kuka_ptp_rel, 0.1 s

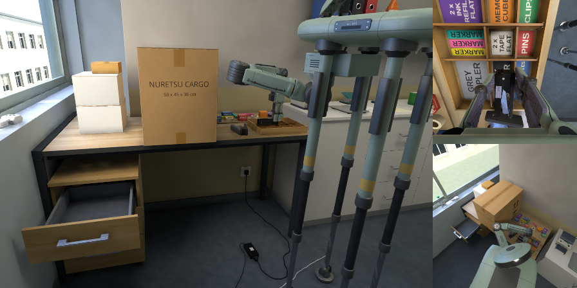R joints -52 103 85 133 -103 -85 -154, 557 -98 831, 0 0 -100, -95 30 0, 39. Torso joints 600. Base. Camera -552 1018 1194, 79 -51 -33, -53 -85 2

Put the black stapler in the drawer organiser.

PTP_REL {A1 0.08, A2 -0.49, A3 1.00, A4 0.20, A5 1.06, A6 0.42, A7 -0.18}
GRIP(32.6)
